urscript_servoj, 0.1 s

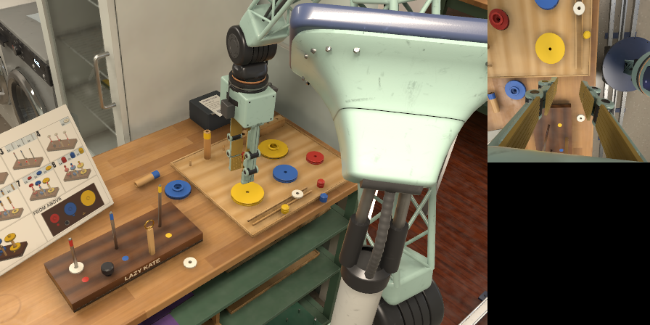R joints 10 13 127 3 40 87, 546 -76 185, 0 3 -100, -99 16 0, 48. Torso joints 22. Base. Camera -236 603 1012, 59 -52 -62, -64 -77 4
servoj([0.1659, 0.2184, 2.2238, 0.0471, 0.7020, 1.5259])
rq_move(185)
set_torso([0.022])
set_base([0.000, 0.000, 0.0000])

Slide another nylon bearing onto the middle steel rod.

servoj([0.2538, 0.2374, 2.2337, -0.0024, 0.6748, 1.4645])
